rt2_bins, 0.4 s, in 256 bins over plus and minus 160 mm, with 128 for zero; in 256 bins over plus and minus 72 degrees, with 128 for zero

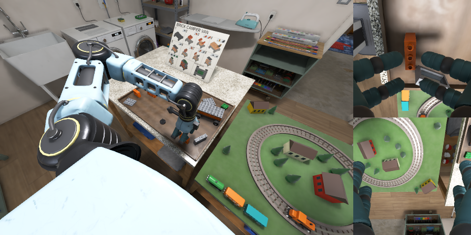R 545 -165 1301, 0 0 -100, 0 100 0, 112, tips 19 -66 131, 19 66 131, -19 66 131, -19 -66 131. L 331 185 946, 1 -1 -100, 100 4 0, 18, tips 19 17 109, 19 -17 109, -19 -17 109, -19 17 109. Base. Head 40 53. Camera 110 49 1408, 46 39 -80, 64 -76 0

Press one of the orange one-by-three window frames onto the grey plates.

0 128 128 128 128 128 128 0 128 128 128 128 128 128 128 128 128 128 128 128 128 128 127 128 128 128 215 128 128 128 128 128 128 128 128 128 128 128 128 128 128 128 128 128
